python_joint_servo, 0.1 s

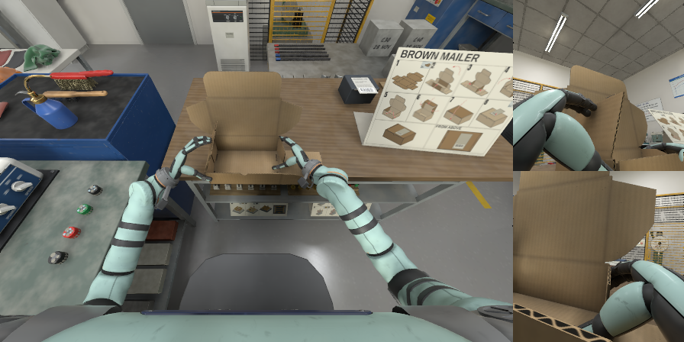R joints 13 25 -22 111 45 -28 40, 492 -71 886, 31 77 -56, 88 -2 47, 81, tips 25 -6 104, 16 99 98, 3 88 105. L joints 2 21 -1 110 135 -52 -36, 423 135 954, 21 -95 -22, -63 4 -78, 81, tips 15 21 98, 18 -92 102, 3 -94 103. Torso joints 242. Base. Head 0 50. Camera 130 0 1354, 54 0 -84, 0 -100 0
right.servo_j([0.224, 0.440, -0.384, 1.941, 0.782, -0.496, 0.702])
right.gripper.move(0.081)
right.move_thumb(0.025, -0.006, 0.104)
right.move_index(0.016, 0.099, 0.098)
right.move_middle(0.003, 0.088, 0.105)
left.servo_j([0.036, 0.358, -0.025, 1.924, 2.357, -0.908, -0.633])
left.gripper.move(0.081)
left.move_thumb(0.015, 0.021, 0.098)
left.move_index(0.018, -0.092, 0.102)
left.move_middle(0.003, -0.094, 0.103)
torso.move(0.242)
base.move(0.000, 0.000, 0.000)
head.move(0.000, 0.880)

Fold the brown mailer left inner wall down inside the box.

right.servo_j([0.226, 0.443, -0.394, 1.929, 0.774, -0.475, 0.679])
right.move_thumb(0.012, -0.008, 0.104)
right.move_index(0.017, 0.097, 0.099)
right.move_middle(0.003, 0.089, 0.105)
left.servo_j([0.053, 0.445, -0.074, 1.966, 2.245, -0.812, -0.521])
left.move_thumb(0.013, 0.020, 0.098)
left.move_index(0.017, -0.092, 0.102)
